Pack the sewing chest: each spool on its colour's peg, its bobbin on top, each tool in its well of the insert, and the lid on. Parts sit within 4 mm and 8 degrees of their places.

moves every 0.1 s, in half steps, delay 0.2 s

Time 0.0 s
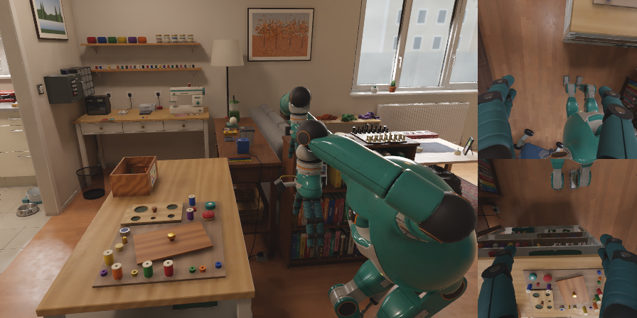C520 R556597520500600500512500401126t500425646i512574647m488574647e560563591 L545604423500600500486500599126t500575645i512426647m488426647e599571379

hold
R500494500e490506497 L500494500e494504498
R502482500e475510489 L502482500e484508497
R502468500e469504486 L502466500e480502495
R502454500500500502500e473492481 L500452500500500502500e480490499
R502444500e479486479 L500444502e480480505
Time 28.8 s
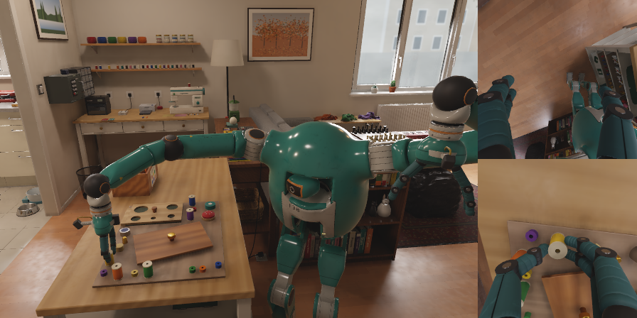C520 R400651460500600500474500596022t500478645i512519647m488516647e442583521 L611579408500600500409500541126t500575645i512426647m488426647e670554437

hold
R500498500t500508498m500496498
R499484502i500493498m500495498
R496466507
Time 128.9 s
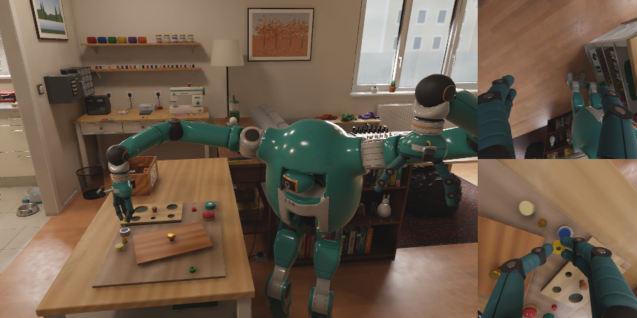C520 R400640502497600502431497572010t500485645i512513647m488513646e437577564 L607579418500600500409500542126t500575645i512426647m488426647e667554447

R449478616502518501500
R449476616500518500500
R448476618500518500500
R448478618502518501500
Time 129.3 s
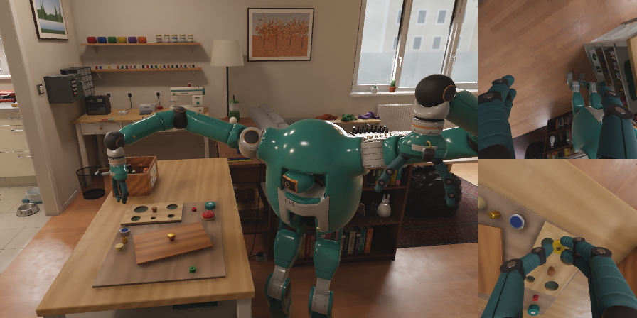C520 R389635527498600503441497581010t500485645i512512647m488513646e441568578 L607579418500600500409500542126t500575645i512426647m488426647e667554447

R449478616502516501500
R450478614500514500500
R455480606500510500500
R461482591502506501500
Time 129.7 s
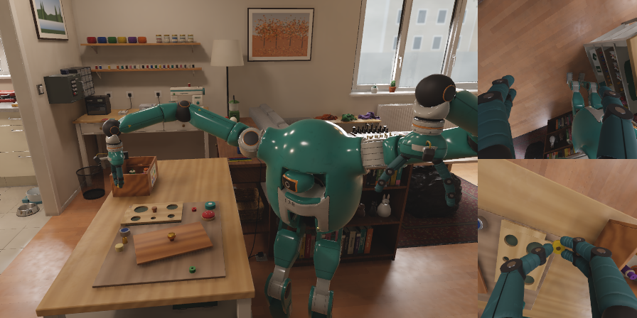C520 R378629553499600503452497587010t500485645i512512647m488513646e445562584 L607579418500600500409500542126t500575645i512426647m488426647e667554447

R471488567
R479492546
R490496524
R498498508
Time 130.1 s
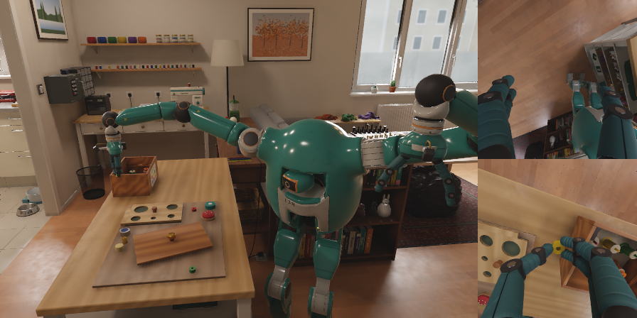C520 R371626569499600503455497589010t500485645i512512647m488513646e445563584 L607579418500600500409500542126t500575645i512426647m488426647e667554447

hold
hold
B497498499
B489491495
B479483489
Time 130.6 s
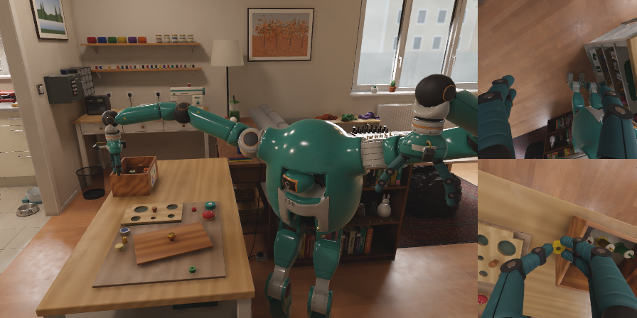C520 R370625572499600503455496589010t500485645i512512647m488513646e444564584 L607579418500600500409500542126t500575645i512426647m488426647e667554447

B470476485
B465473483
B466473483
B472478486
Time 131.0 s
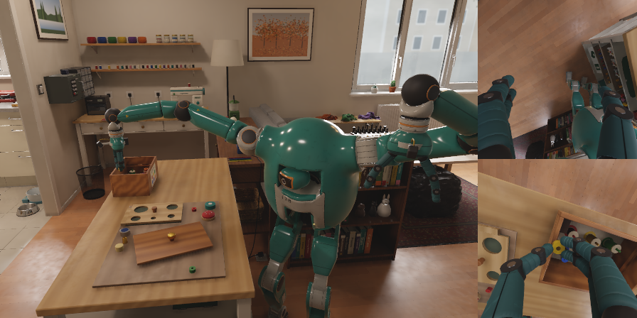C520 R369625588499600504458496590010t500485645i512512647m488513646e443564597 L601579427500600500410500544126t500575645i512426647m488426647e661554454

B482485491
R501498494500500500500 B493494496
hold
hold
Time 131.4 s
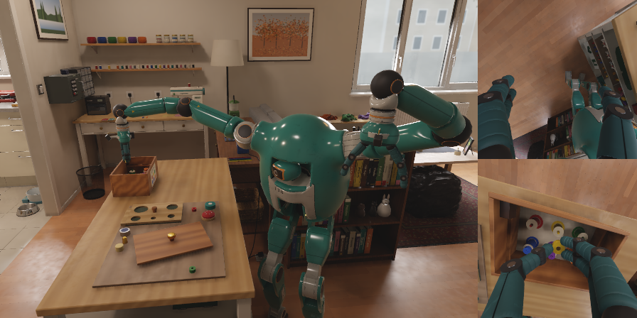C520 R367626613499600503461497592010t500485645i512512647m488513646e442563618 L593578443500600500412500548126t500575645i512426647m488426647e654554466

hold
hold
hold
hold
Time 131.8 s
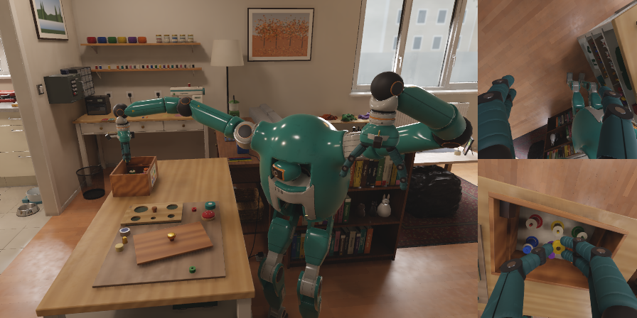C520 R367625612499600503462497592010t500485645i512512647m488513646e442564618 L593579441500600500412500548126t500575645i512426647m488426647e654554466

hold
hold
hold
R500516500
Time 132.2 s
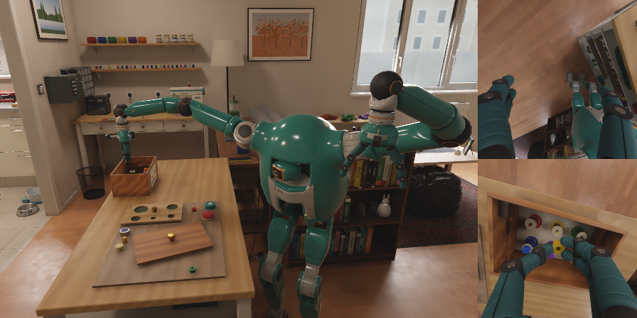C520 R367625612499600503462497592010t500485645i512512647m488513646e442564619 L593579442500600500412500548126t500575645i512426647m488426647e654554466

R498532499499500502500
R498542499
R498544499501500503500
R500544500501500503500
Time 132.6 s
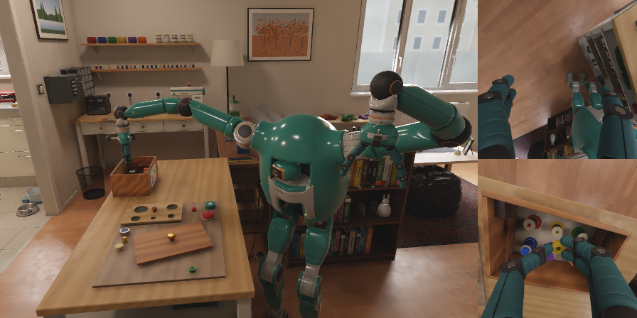C520 R367629612498600503462497592010t500485645i512512647m488513646e442564619 L593579442500600500412500548126t500575645i512426647m488426647e654554466

R500538500
R500530500
R500524500
R500520500
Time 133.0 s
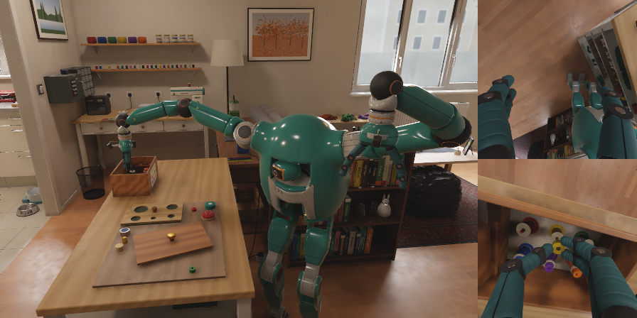C520 R367638612497600503462496592010t500485645i512512647m488513646e441565619 L593579442500600500412500548126t500575645i512426647m488426647e654554466

R500518500
R500516500
R500516500
R500512500
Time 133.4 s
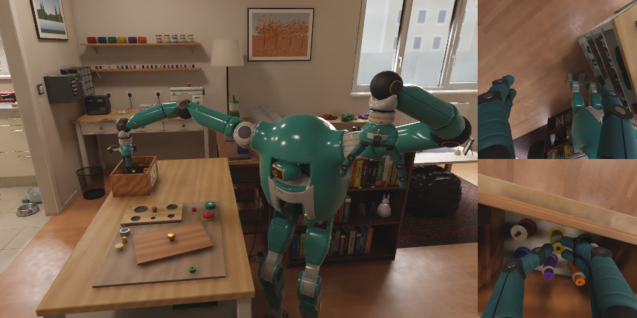C520 R367643612497600503462496592010t500485645i512512647m488513646e440566618 L593579442500600500412500548126t500575645i512426647m488426647e654554466

hold
hold
R500498500
hold
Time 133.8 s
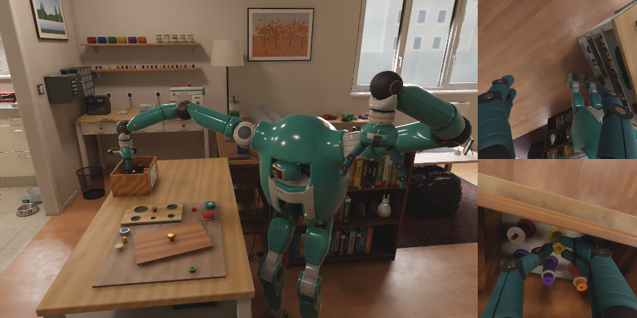C520 R367645612497600503462496592010t500485645i512512647m488513646e440567618 L593579442500600500412500548126t500575645i512426647m488426647e654554466

hold
Rt500505498i500496499m500496499
Rt500499500i500499500m500499500
Rt500498500i500501500m500501500
R500496500t500498500i500503500m500503500
R500476500t500497500i500504500m500504500
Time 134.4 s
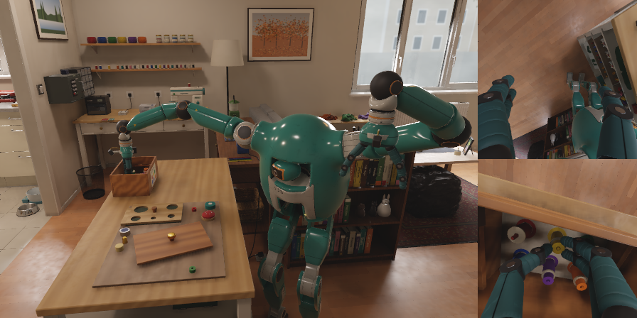C520 R367645612497600503462496592012t500483646i512513647m488513647e440567618 L592579442500600500412500548126t500575645i512426647m488426647e654554466

R501448498t500494500i500509500m500508500
R505420494i500507500
R514406482
R534424447498502499500
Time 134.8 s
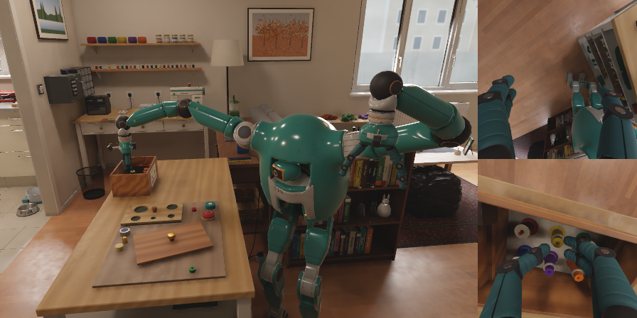C520 R367637612497600503462496592023t500479646i512519647m488519647e441565619 L592579442500600500412500548126t500575645i512426647m488426647e654554466

R554454411
R566486392501504498500
R570504385501506498500e510488507
R571512383499508497500
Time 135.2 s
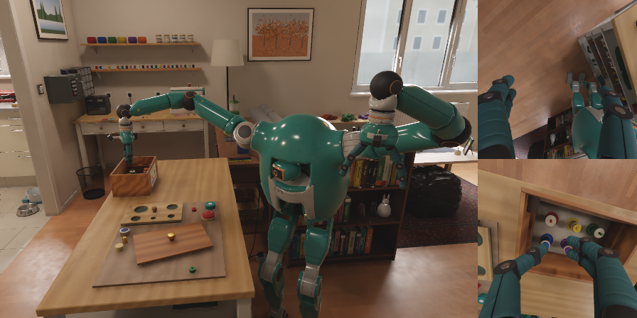C520 R375623598497600503463496593028t500477646i512522647m488522647e446557622 L593579442500600500412500548126t500575645i512426647m488426647e654554466

R570514385496508498500
R572516386499508497500
R572514384499508497500
R572514386499508497500
